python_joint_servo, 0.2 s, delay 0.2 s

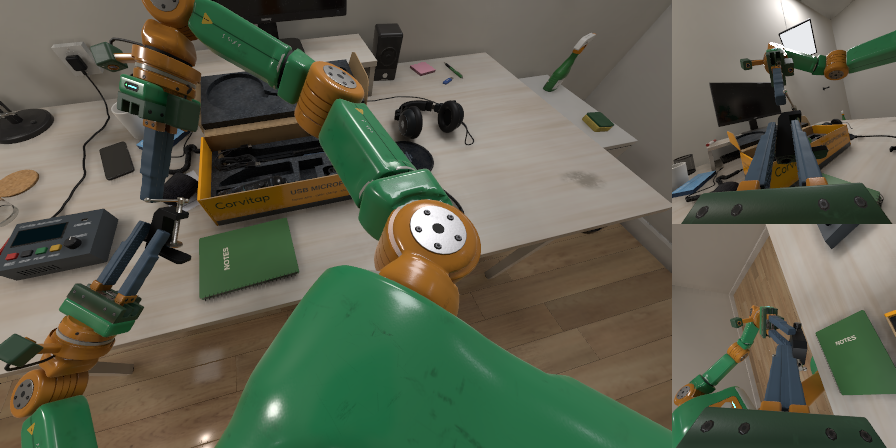R joints 92 41 -65 60 -58 98 19, 424 -117 254, -5 71 -71, 16 -69 -70, 0. L joints 35 8 -28 61 -49 67 -106, 422 -75 202, 7 -95 31, -99 -11 -12, 22. Torso joints 716. Camera 91 -60 521, 27 -46 -85, -86 -51 0
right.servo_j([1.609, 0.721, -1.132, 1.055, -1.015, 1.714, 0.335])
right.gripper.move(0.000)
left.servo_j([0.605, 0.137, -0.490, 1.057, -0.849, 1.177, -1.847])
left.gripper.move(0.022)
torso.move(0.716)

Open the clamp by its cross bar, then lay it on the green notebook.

right.servo_j([1.523, 1.040, -1.154, 1.487, -0.898, 1.594, 0.401])
left.servo_j([0.608, 0.139, -0.490, 1.062, -0.850, 1.171, -1.838])
left.gripper.move(0.000)
torso.move(0.714)
